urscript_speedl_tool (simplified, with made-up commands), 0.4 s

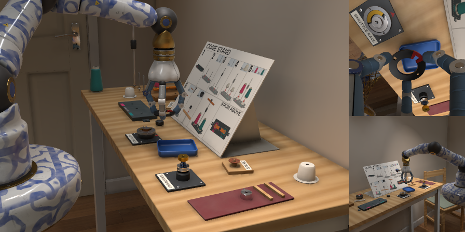R -27 335 1103, 0 100 -1, 83 -1 -56, 56, tips 0 -36 146, 32 18 146, -31 18 146. Base. Camera 445, 0 30 95, 100 -1 0

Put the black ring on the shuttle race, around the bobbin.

speedl(in_tool([0.045, -0.191, 0.082, 0.00, -0.02, 0.84]), a=5)
rq_move(180)
set_thumb([0.000, 0.000, 0.000])
set_index([0.000, 0.000, 0.000])
set_middle([0.000, 0.000, 0.000])
set_base([0.000, 0.000, 0.000])
